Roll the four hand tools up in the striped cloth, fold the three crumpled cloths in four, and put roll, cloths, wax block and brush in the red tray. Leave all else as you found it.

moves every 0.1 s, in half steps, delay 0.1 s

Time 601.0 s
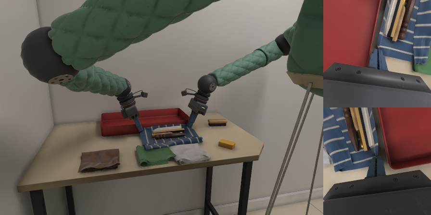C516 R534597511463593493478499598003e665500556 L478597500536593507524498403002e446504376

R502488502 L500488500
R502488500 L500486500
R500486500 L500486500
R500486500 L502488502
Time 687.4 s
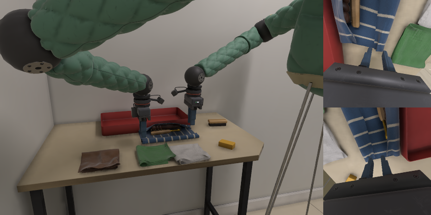C516 R536590500497600500480499598025e637484559 L482595479500600500524500403030e441497367

R508512479500500498503
R510512479500500498500
R509510481500500498500
R509508485500500498500
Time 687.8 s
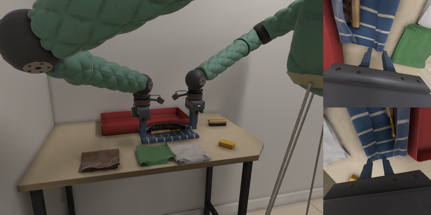C516 R538593496499600500480499598028e635487558 L482595479500600501524500403030e441497367

R506504489
hold
hold
R502498500
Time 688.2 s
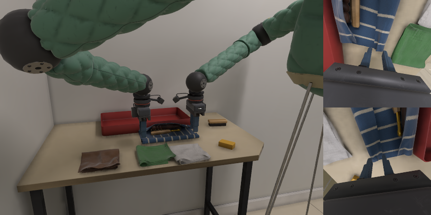C516 R538595494499600500480499598028e634488557 L482595479500600501524500403030e441497367

hold
L502498500
R502504498 L502502498
R504510499 L502508498
R504510499 L502510498
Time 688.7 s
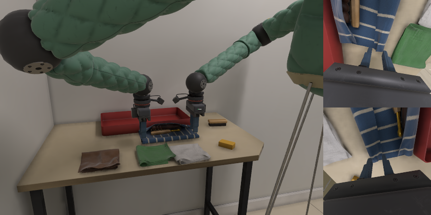C516 R538596494499600500480499598028e634489557 L482596479500600500524500403030e442498367

R502510498e489506496 L502510500
R502512498e487504496 L504512501
R502512500e491506496 L504512499
R504512501e493512495 L504512499
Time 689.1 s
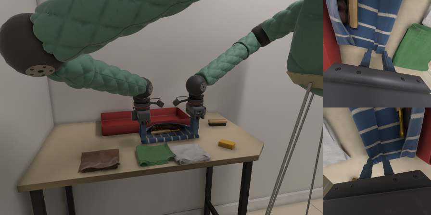C516 R538599494499600501480499598028e633489557 L482599479500600500524500403030e442499367

R504512499 L502510498
R502508498 L502506500
R502504498 L502504500
R504504501 L502504498
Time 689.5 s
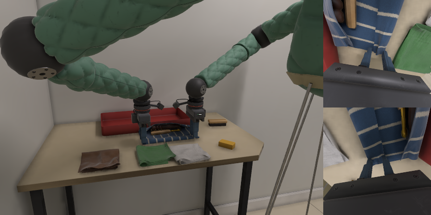C516 R538601494499600500480500598028e633491556 L482601479500600500524500403030e443501367

R504504501 L502502498
L502500500
hold
R502498500500500500496 L502496500500500500496
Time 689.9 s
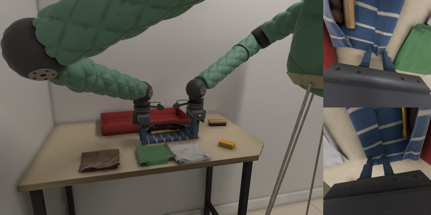C516 R538602494499600500480500598028e633491556 L482602479500600500524500403030e443501367

hold
hold
hold
R502498500500500500497 L504498499500500500496
hold
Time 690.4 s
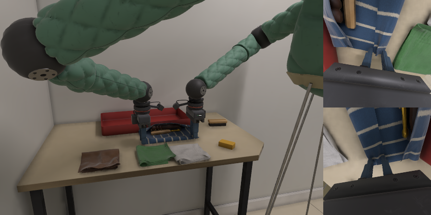C516 R538602494500600500480500598021e633491556 L482602479500600500524500403021e443501367

R502498500500500500497
L502496500
hold
hold
hold
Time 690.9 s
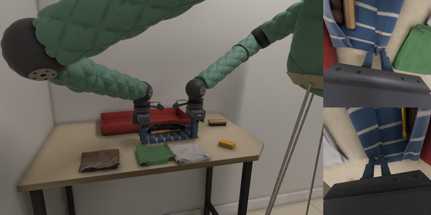C516 R538602494500600500480500598019e633491556 L482602479500600500524500403022e443501367

hold
R502498498500500500503
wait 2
R504498501500500500497
hold
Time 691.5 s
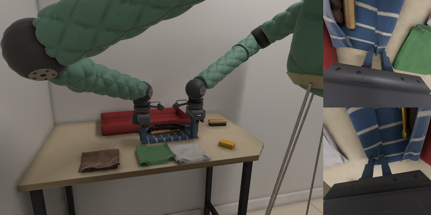C516 R538602494500600500480500598022e633491556 L482602479500600500524500403022e443501367

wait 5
R502498498500500500503
hold
hold
hold
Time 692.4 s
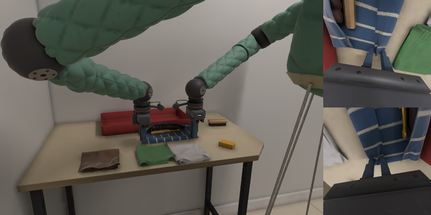C516 R538602494500600500480500598022e633491556 L482602479500600500524500403022e443501367

R502498500500500500497
hold
hold
R502498498500500500509
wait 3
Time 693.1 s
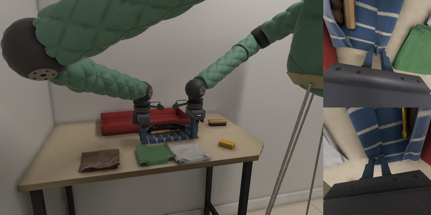C516 R538602494500600500480500598021e633491556 L482602479500600500524500403022e443501367

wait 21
R504498501500500502497 L502498498500500502496
hold
R502498500500500500497 L502496500500500500500
R502498500500500500497 L502496500500500500497
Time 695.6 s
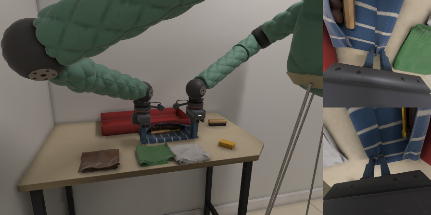C516 R538602494500600500480500598018e633491556 L482602479500600500524500403018e443501368

hold
hold
R502498498
hold
R502498498502500500497 L502496500500500500497
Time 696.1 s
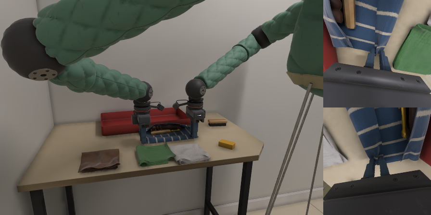C516 R538602494500600500480500598015e633491556 L482602479500600500524500403015e443501368

R502498500502500500496 L502496500500500500496
L502498498
hold
R504498501500500500495 L502496498500500500495
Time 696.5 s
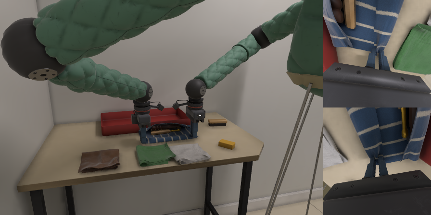C516 R538602494500600501480499598011e633491556 L482602479500600500524500403011e443501367

R504496501500500500495 L502496500500500500495
L502496500
L504496501
hold
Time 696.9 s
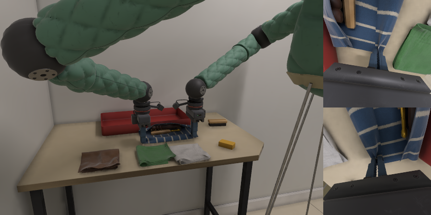C516 R538602494500600501480499598006e633491556 L482602479500600500524500403003e443501367

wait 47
R502496500 L502496498
hold
R502496498500500500490 L502494500
R502494498 L502492500
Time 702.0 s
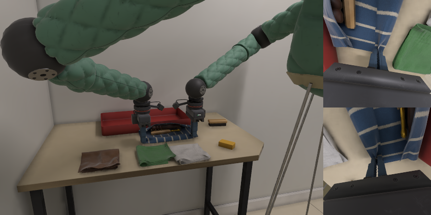C516 R538602494500600501480499598006e633491556 L482602479500600500524500403003e443501367

R502492498 L502490500
R504490499 L502488498
R504486499 L502486498
R502486498 L504486499
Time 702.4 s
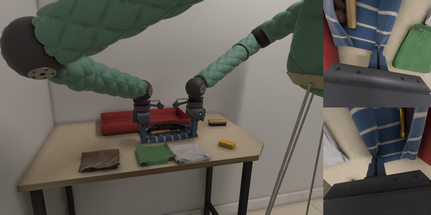C516 R538600494500600501480499598004e634490556 L482600479500600500524500403003e442500367

R503486496 L504486501
R503486496 L502486500
R502486498 L502486498
R502490498 L502490498
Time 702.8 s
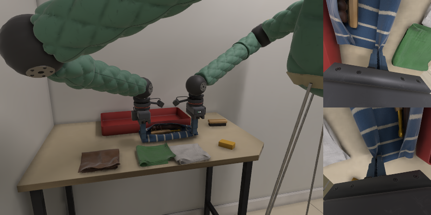C516 R538597494500600501480499598004e634489557 L482597479500600500524500403003e442499367

R502494498 L502492500
hold
R504496501
hold
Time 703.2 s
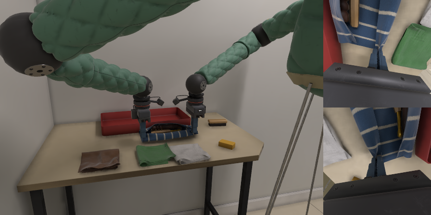C516 R538597493500600501480499598004e634489557 L482596479500600500524500403003e442499367

hold
hold
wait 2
R502502500
R502508500
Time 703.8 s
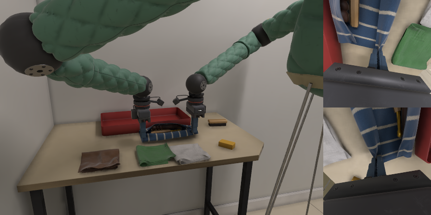C516 R538597494500600501480499598004e634489557 L482597479500600500524500403003e442499367

R502510500
R502510502
R502508502
R504508501
